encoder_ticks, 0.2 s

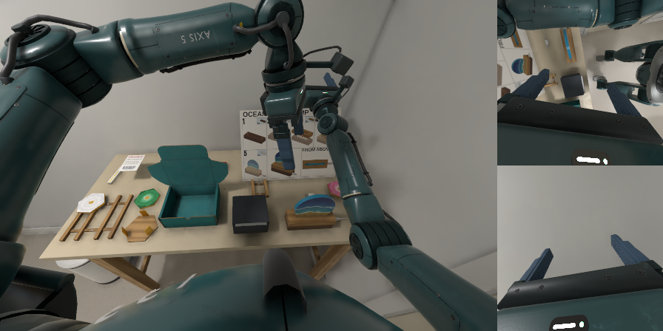R joints 47 0 -14 67 43 -4 154, 756 -105 405, 91 26 32, 31 -95 -10, 110. L joints 105 17 -85 92 -68 83 -25, 416 -42 373, -5 -28 -96, -98 21 -1, 110. Torso joints 486. Base. Head 8 44. Camera 110 11 598, 71 10 -69, 14 -99 0
2580,2046,1891,2805,2538,2004,3804,110,3247,2244,1077,3099,1272,2992,1762,110,486,0,0,2048,2139,2549

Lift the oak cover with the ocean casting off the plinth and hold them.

2578,2045,1892,2806,2537,2003,3803,110,3248,2244,1078,3100,1272,2991,1764,110,486,17,31,1989,2138,2549
